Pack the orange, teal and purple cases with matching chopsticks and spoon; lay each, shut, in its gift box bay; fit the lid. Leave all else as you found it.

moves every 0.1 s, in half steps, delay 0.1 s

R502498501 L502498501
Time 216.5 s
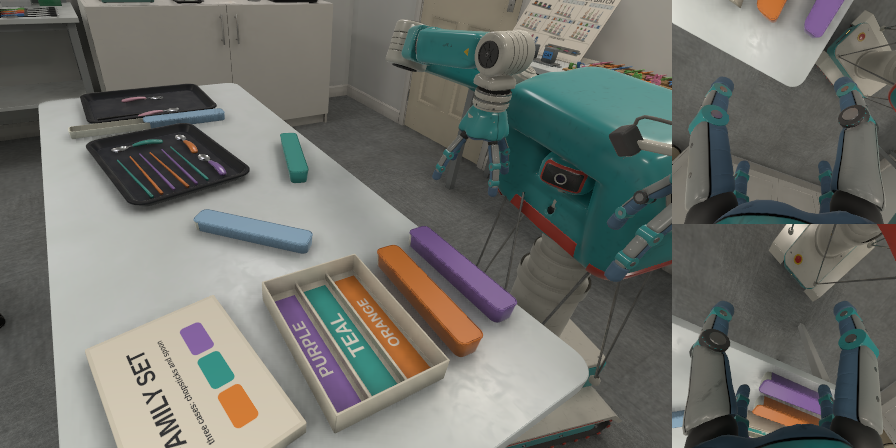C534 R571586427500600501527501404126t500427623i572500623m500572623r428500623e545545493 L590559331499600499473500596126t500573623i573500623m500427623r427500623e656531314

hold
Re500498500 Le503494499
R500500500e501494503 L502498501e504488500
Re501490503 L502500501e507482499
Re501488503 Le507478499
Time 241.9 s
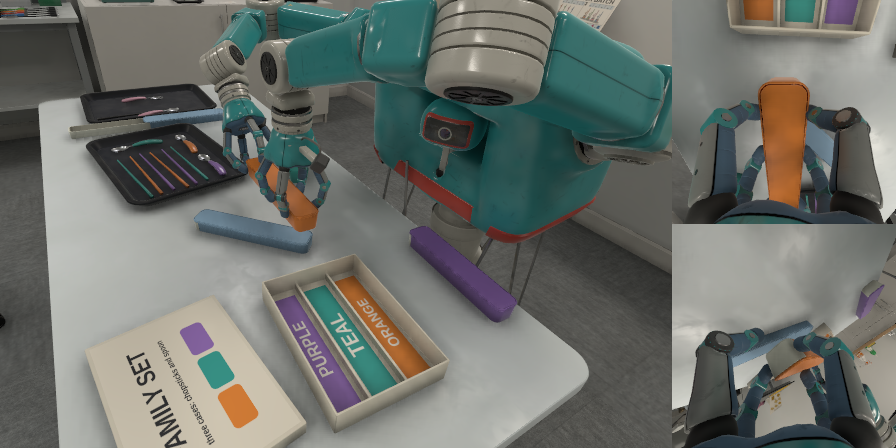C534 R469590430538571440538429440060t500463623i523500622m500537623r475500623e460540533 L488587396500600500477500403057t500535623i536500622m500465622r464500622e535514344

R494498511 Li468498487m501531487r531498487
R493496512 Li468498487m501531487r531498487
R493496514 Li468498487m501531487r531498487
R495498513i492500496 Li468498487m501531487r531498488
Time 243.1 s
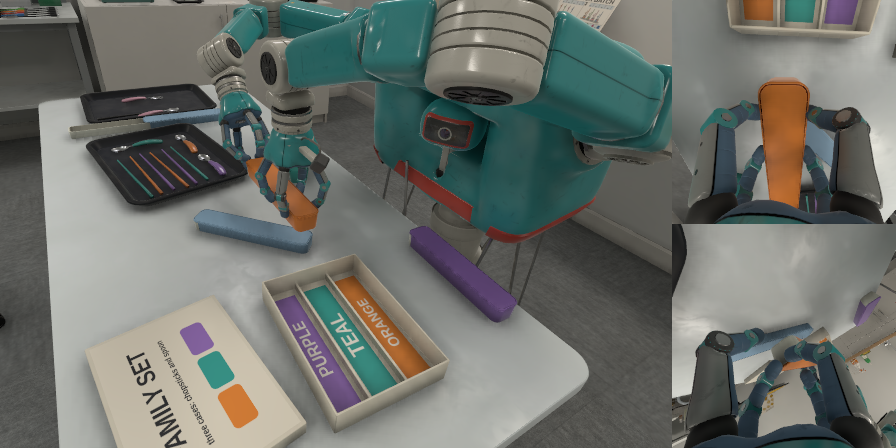C534 R466588434536573442549433445060t500463623i510500617m500537623r488500618e461539535 L488588396500600500477500403057t500535623i536500622m500465622r464500622e535514345

R504468497496450546500e491478479 Li468498487m501531487r531498487e500506496
R504482497498446546500 Li468498487m501531487r531498487
R505492496501444546500 Li468498487m501531487r531498487
R505492496502442544500 Li468498487m501531487r531498487
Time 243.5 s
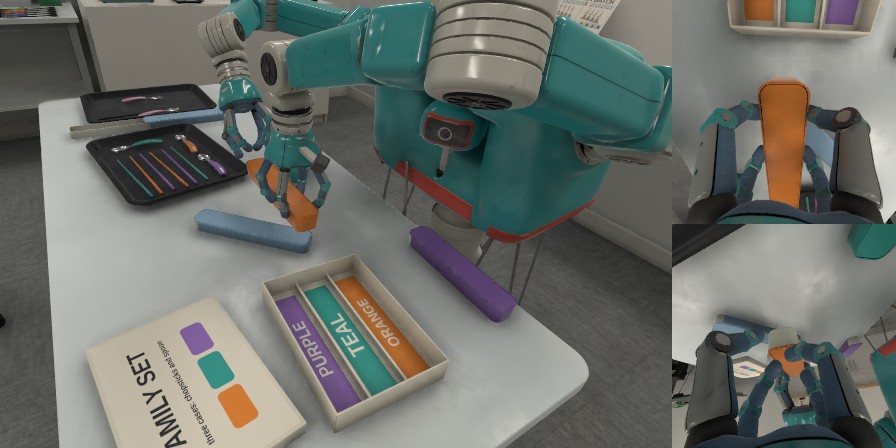C534 R466583433530584454585455473060t500463623i510500617m500537623r488500618e459535531 L488588396500600500477500403057t500535623i536500622m500465622r464500622e534515344

R505492496501440541500 Li468498487m501531487r531498487
R505492496503438538500 Li468498487m501531487r531498487
R505494496506438537500e486494461 Li468498487m501531487r531498487
R502494496507440533500 Li468498487m501531487r531498487
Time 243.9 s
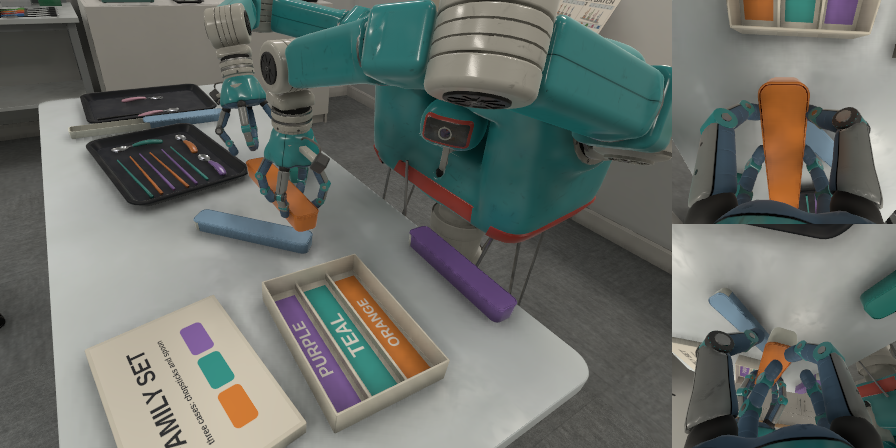C534 R467582433521592467597484517060t500463623i510500617m500537623r488500618e456535524 L488588396500600500477500403057t500535623i536500622m500465622r464500622e535515344

R504494497507446526500 Li468498487m501531487r531498487
R504494497504460518500 Li468498487m501531487r531498487
R503496499503476511500 Li468498487m501531487r531498487
R502496501502488505500 Li468498487m501531487r531498487
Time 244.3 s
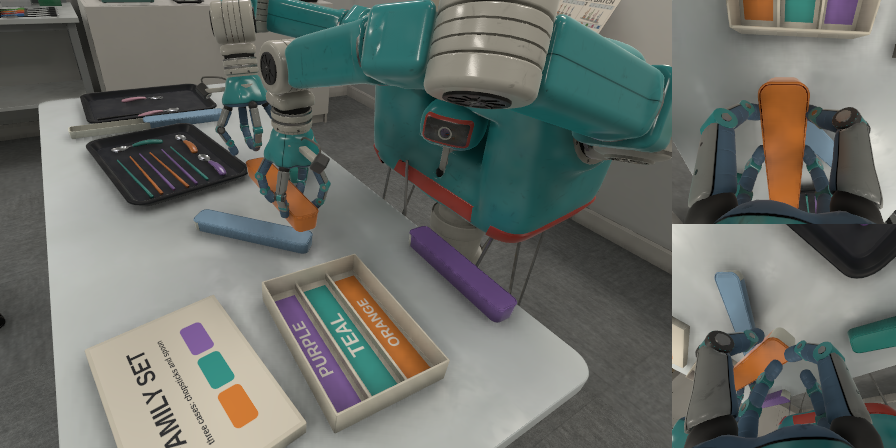C534 R467582432515596477586499551060t500463623i510500617m500537623r488500618e454534517 L488588396500600500477500403057t500535623i536500622m500465622r464500622e534515344

Li468498487m501531487r531498487
Li468498487m501531487r531498487
Li468498487m501531487r531498488
Li468498487m501531487r531498488
Li468498487m501531487r531498487
Rt500498501i504500502m500502501r496500502 Li468498487m501531487r531498487
Rt500489503i524500509m500510503r484500507 Li468498487m501531487r531498487
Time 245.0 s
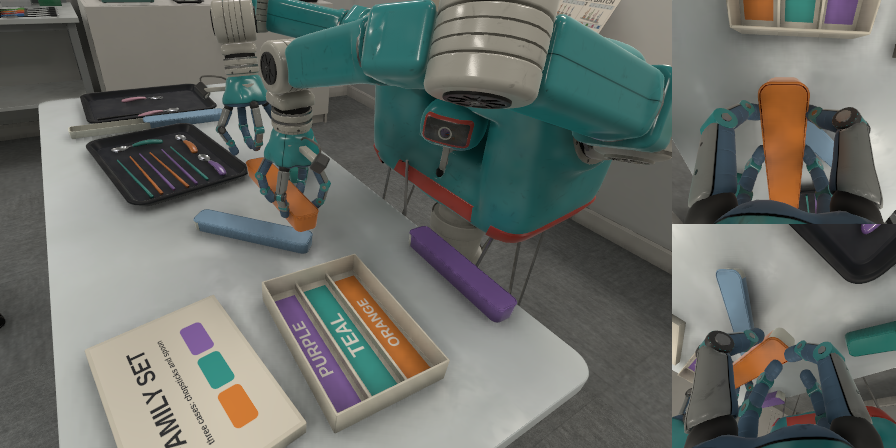C534 R467582432514597478585500553060t500463623i510500617m500537623r488500618e453534516 L488588396500600500477500403057t500535623i536500622m500465622r464500622e534515344

Rt500478503i550500509m500523503r448500507 Li468498487m501531487r531498488
Rt500473501i566500498m500530500r432500497 Li468498487m501531487r531498488
Rt500477498i560500486m500526497r436500485 Li468498487m501531487r531498487
Rr465500485 Li468498487m502531487r531498487
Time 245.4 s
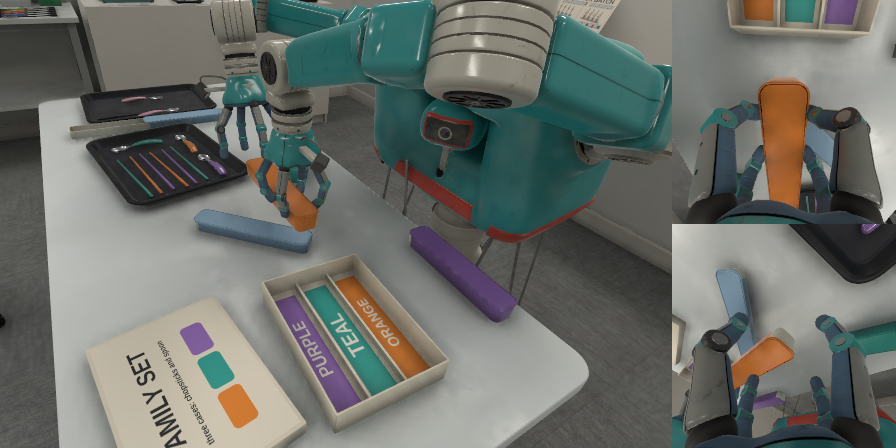C534 R467582432514597478585500553110t500438626i564500626m500562626r433500626e453534516 L488588396500600500477500403057t500535623i536500622m500465622r464500622e534515344

Rt500492498r484500490 Li468498486m502531487r531498487
Ri510500493r493500495 Li468498487m502531487r531498488
Ri507500495r493500494 Li468498487m502531487r531498488
Ri506500496 Li468498487m502531487r531498487
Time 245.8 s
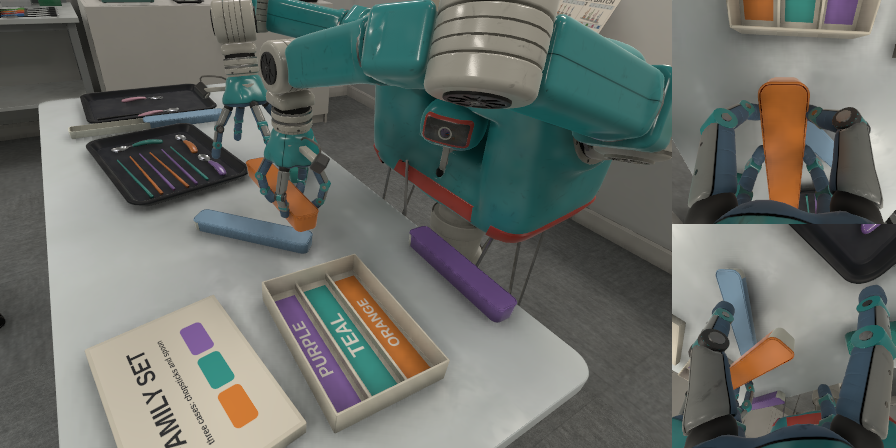C534 R467582432514597478585500553126t500427623i592500612m500572623r408500612e453534516 L488588396500600500477500403057t500535623i536500622m500465622r464500622e534515344

R503504499t500505500m500495500r497500497 Lt500475491i463498483m501536483r536498483
R505514496 Lt500474490i462498481m501537482r537498482
R506522492t500505500m500495500 Li462498481m501538481r538498482
R508524493t500504500m500496500e497504492 Li462498481m501538481r538498482
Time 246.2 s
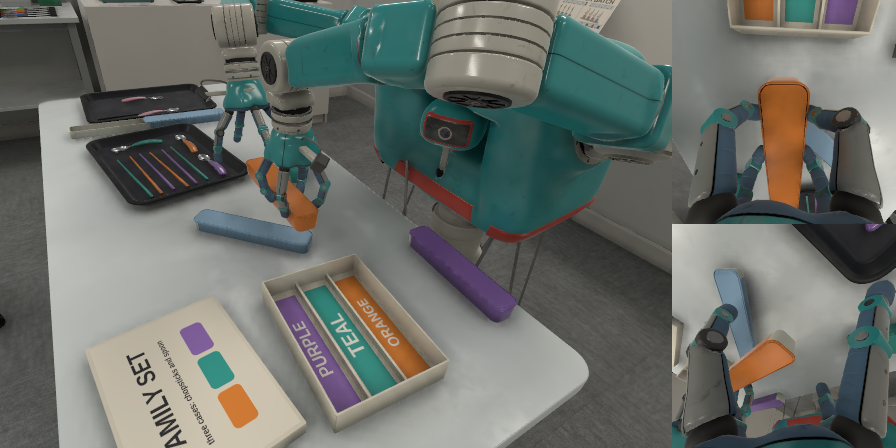C534 R467584431514597478585500553122t500432623i595500610m500567623r407500612e453535516 L488588396500600500477500403057t500535623i535500622m500465622r465500622e534515344

R507524495m500496500e497508492 Li462498481m501538481r538498482
R505522494t500503500m500496500e497510492 Li462498481m501538481r538498482
R505518496t500503500m500496500e497514492 Li462498481m501538481r537498482
Rt500503500m500496500e499504497 Li462498481m501538481r537498482
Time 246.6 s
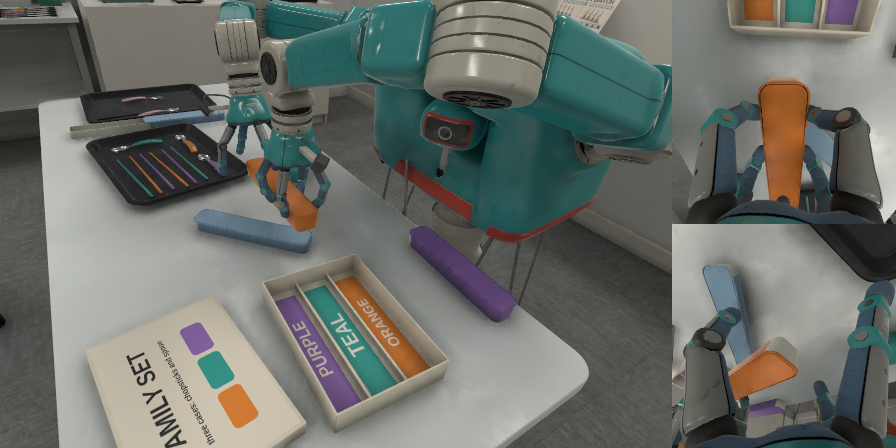C534 R468590430514597478585500553113t500436624i595500610m500562624r407500612e453537514 L488587396500600500477500403057t500535623i535500622m500465622r465500622e534515344

Rt500503500m500496500 Li462498481m501538481r537498482
Rt500503500m500496500 Li462498481m501538481r538498482
Rt500503500m500496500 Li462498481m501538481r538498482
Rt500503500m500496500 Li462498481m501538481r537498482
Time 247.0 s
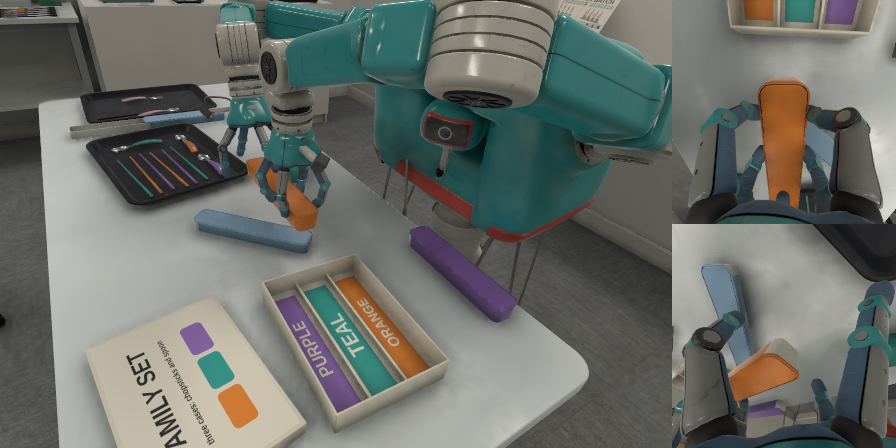C534 R469590430514597478585500553104t500440624i595500610m500558623r407500611e452537514 L488587396500600500477500403057t500535623i535500622m500465622r465500622e535515344

Rt500503500m500496500 Li462498481m501538481r537498482
Rt500503500m500496500 Li462498481m501538481r537498482
Rt500503500m500496500 Li462498481m501538481r538498482
Rt500503500m500496500 Li462498481m501538481r538498482
Rt500503500m500496500 Li462498481m501538481r537498482
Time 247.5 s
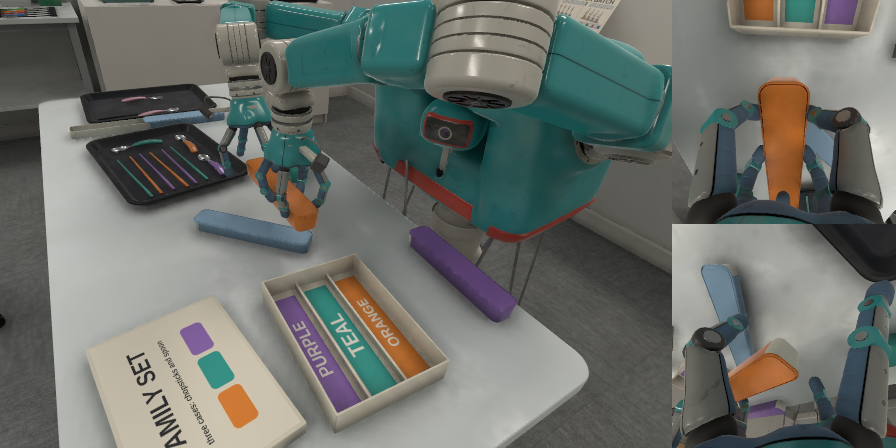C534 R469590430514597478585500553095t500444624i595500610m500553623r407500611e452537514 L488588396500600500477500403057t500535623i535500622m500465622r465500622e534515344

Rt500503500m500495500 Li462498481m501538481r537498482
Rt500504500 Li462498481m501538481r537498482
Rm500495500 Li462498481m501538481r538498482
Rt500503500m500495500 Li462498481m501538481r538498482
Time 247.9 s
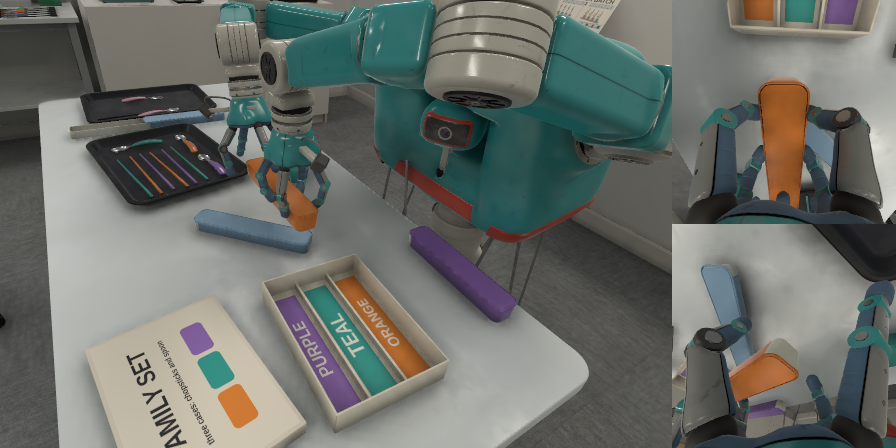C534 R469590430514597478585500553087t500448624i595500610m500548623r407500611e452537514 L488588396500600500477500403057t500535623i535500622m500465622r465500622e534515344

Rt500503500m500495500 Li462498481m501538481r537498482
Rt500503500m500495500 Li462498481m501538481r537498482
Rt500503500m500495500 Li462498481m501538481r537498482
Rt500503500m500495500 Li462498481m501538481r538498482
